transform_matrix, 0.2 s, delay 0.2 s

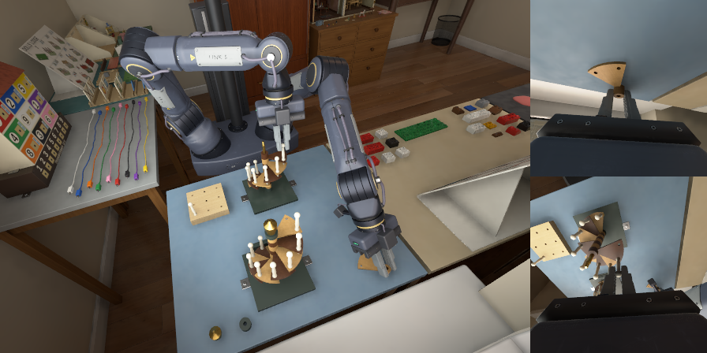R 442 44 944, 17 -3 -98, 17 98 0, 9. L 763 177 761, 58 16 -80, -26 97 0, 18. Base. Camera 919 -126 1363, -67 16 -72, 32 94 -9
right matrix: -0.969 0.175 0.173 0.442 0.172 0.985 -0.030 0.044 -0.175 0.000 -0.984 0.944; gripper: 0.009
left matrix: -0.773 -0.260 0.578 0.763 -0.208 0.965 0.156 0.177 -0.599 0.000 -0.801 0.761; gripper: 0.018
base: 0.000 0.000 0.000

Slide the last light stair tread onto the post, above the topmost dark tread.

right matrix: -0.970 0.174 0.172 0.442 0.172 0.985 -0.030 0.044 -0.174 0.001 -0.985 0.944; gripper: 0.000
left matrix: -0.773 -0.260 0.579 0.762 -0.208 0.966 0.156 0.176 -0.600 0.001 -0.800 0.768; gripper: 0.000
